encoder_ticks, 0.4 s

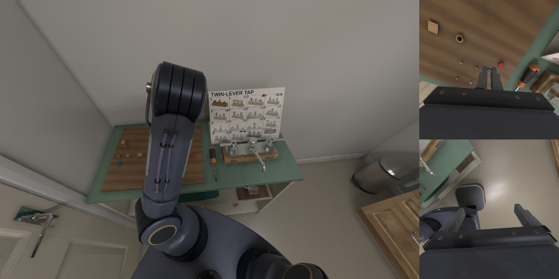R joints 28 -6 23 82 -18 102 -9, 331 -350 1287, 0 0 -100, 0 -100 0, 110. L joints -33 37 -73 112 27 46 -1, 382 357 978, 0 0 -100, 74 -67 0, 7. Torso joints 576. Base. Head 25 52. Camera 40 32 1583, 56 27 -78, 43 -90 0
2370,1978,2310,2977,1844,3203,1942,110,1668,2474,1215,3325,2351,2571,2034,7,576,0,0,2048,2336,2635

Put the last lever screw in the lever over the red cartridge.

2370,1978,2309,2978,1845,3203,1942,110,1538,2527,1252,3279,2348,2623,2137,0,576,0,0,2048,2336,2635
